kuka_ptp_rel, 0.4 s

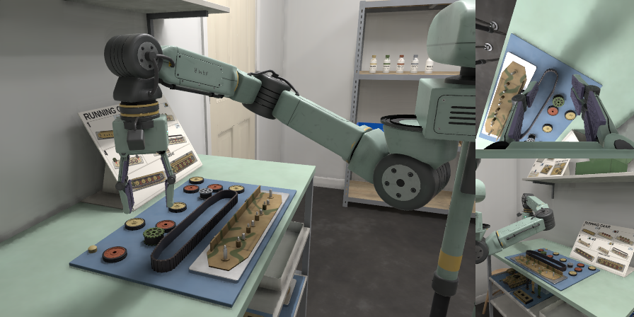R joints 23 110 -75 93 -68 104 -44, 666 228 166, -1 0 -100, 87 49 -1, 59. Torso joints 618. Base. Camera 303 706 417, 35 -89 -29, -93 -37 -1

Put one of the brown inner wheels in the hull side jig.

PTP_REL {A1 -2.48, A2 -2.76, A3 -7.08, A4 -11.50, A5 -5.09, A6 -3.05, A7 4.52}
